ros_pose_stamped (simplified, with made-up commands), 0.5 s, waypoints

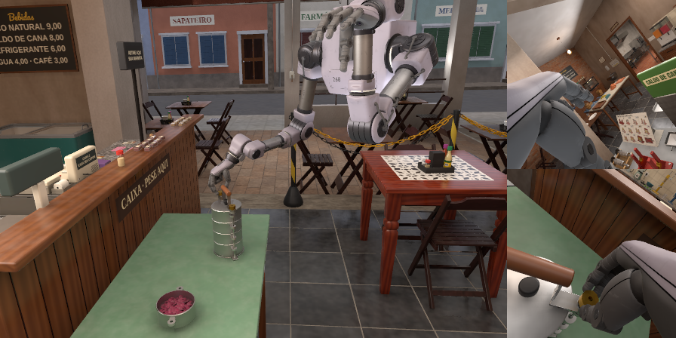R 421 -393 1024, 7 12 -99, 86 -52 0, 16, tips 13 32 123, 22 62 125, 5 63 125, -12 43 56, -28 40 51. L 566 291 1588, 57 5 -82, -82 -2 -57, 96, tips 15 12 123, 26 -105 124, 5 -106 125, -16 -106 122, -40 -102 103. Base. Camera 1232 825 1601, -60 -73 -31, -77 64 -3
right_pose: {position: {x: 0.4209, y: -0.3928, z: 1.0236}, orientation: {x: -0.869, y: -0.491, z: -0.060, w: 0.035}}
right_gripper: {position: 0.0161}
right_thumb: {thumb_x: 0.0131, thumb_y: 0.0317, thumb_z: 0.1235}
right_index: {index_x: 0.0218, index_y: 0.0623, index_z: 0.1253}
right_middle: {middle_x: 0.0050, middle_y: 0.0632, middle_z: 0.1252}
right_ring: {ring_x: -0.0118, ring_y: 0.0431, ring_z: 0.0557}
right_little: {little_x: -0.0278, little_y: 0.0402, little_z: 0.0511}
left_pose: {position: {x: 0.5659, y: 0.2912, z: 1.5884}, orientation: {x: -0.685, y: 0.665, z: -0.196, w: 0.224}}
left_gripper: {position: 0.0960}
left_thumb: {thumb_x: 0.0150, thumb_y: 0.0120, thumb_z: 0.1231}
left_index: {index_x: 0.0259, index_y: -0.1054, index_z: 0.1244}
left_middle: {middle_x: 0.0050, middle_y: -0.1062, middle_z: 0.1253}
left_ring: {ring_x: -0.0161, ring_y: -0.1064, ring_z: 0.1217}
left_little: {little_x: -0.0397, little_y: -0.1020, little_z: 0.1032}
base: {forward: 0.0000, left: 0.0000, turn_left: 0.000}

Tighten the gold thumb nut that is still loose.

right_pose: {position: {x: 0.4205, y: -0.3943, z: 1.0236}, orientation: {x: -0.909, y: -0.411, z: -0.062, w: 0.029}}
right_gripper: {position: 0.0015}
right_thumb: {thumb_x: 0.0231, thumb_y: 0.0646, thumb_z: 0.1085}
right_index: {index_x: 0.0200, index_y: 0.0449, index_z: 0.1187}
right_middle: {middle_x: 0.0050, middle_y: 0.0472, middle_z: 0.1177}
right_ring: {ring_x: -0.0116, ring_y: 0.0422, ring_z: 0.0556}
right_little: {little_x: -0.0276, little_y: 0.0403, little_z: 0.0511}
left_pose: {position: {x: 0.5656, y: 0.2908, z: 1.5884}, orientation: {x: -0.685, y: 0.665, z: -0.195, w: 0.224}}
base: {forward: 0.0004, left: 0.0004, turn_left: 0.000}
